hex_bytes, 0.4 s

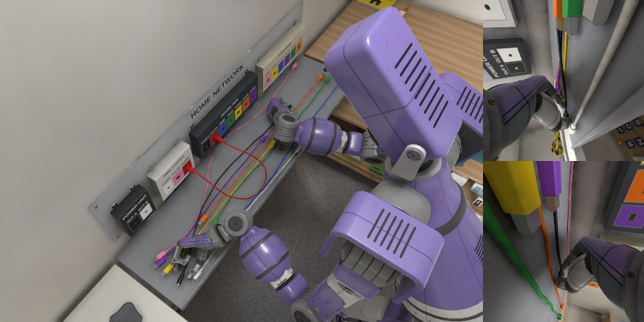R 131 1067 966, 55 54 64, -76 -1 65, 9, tips 14 30 124, 15 65 125, 7 43 72, -10 40 64. L -201 1067 358, -37 53 -76, 90 0 -44, 13, tips 14 -28 124, 15 -68 126, 7 -44 74, -10 -40 66. Base. Camera 1077, -3 82 57, 100 3 0

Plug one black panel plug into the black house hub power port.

800800800800800800E618008008008008008008008008008008008007D681084671580476CDC58008008008028117F6800800800800800800800800800
